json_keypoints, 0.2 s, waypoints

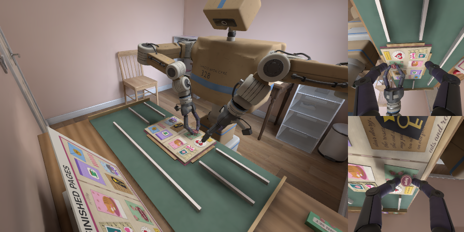R 280 39 46, -3 42 -91, -100 -7 0, 24, tips 0 -20 146, 0 20 147. L 349 186 144, 0 -42 -91, 100 -1 0, 85, tips 0 51 146, 0 -50 146. Base. Camera 798 448 524, -58 -63 -52, -74 67 2
{"right": {"points": [283.5, -11.7, 154.2, 301.7, 40.7, 45.5, 257.8, 37.5, 45.5], "thumb": [0.0, -20.2, 146.3], "index": [0.0, 20.3, 147.1]}, "left": {"points": [349.4, 236.6, 252.7, 401.7, 185.3, 144.1, 296.6, 186.8, 143.6], "thumb": [0.0, 51.4, 146.0], "index": [0.0, -50.4, 146.5]}, "base": [0.0, 0.0, 0.000]}

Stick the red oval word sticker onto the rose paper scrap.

{"right": {"points": [283.3, -10.7, 154.2, 305.4, 42.0, 45.5, 253.7, 38.2, 45.5], "thumb": [0.0, -25.2, 146.3], "index": [0.0, 25.4, 147.1]}, "left": {"points": [349.4, 236.8, 252.7, 401.6, 185.4, 144.1, 296.6, 186.9, 143.6], "thumb": [0.0, 51.5, 145.6]}, "base": [0.6, 0.4, -0.001]}
